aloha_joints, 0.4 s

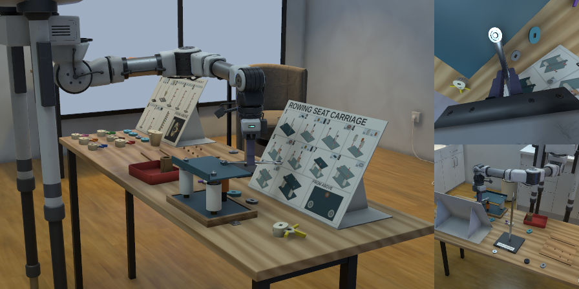R joints 8 95 94 89 86 86 114, 589 -449 136, 3 0 -100, 52 86 1, 13. Torso joints 590. Base. Camera -298 -1731 539, 51 83 -23, 85 -52 0
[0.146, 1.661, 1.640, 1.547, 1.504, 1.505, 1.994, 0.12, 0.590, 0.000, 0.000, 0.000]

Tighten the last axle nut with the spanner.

[0.143, 1.662, 1.641, 1.548, 1.503, 1.505, 1.961, 0.00, 0.590, 0.000, 0.000, 0.000]
